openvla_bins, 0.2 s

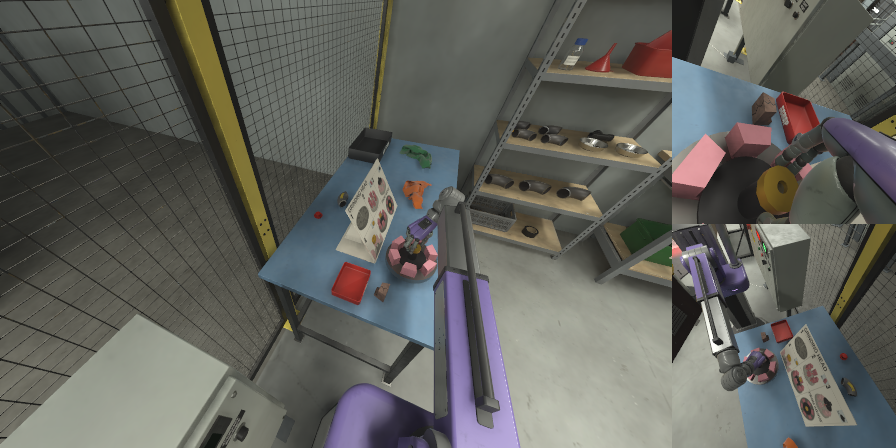R 321 93 900, -1 69 72, -88 34 -33, 47, tips 15 16 121, 24 79 123, 6 79 123, -8 31 78, -18 32 70. Base. Camera 837, 0 -70 -72

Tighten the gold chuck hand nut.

128 128 128 127 128 128 126 128 129 128 128 127 128 128 127 128 128 128 128 128 128 128 128 128 128
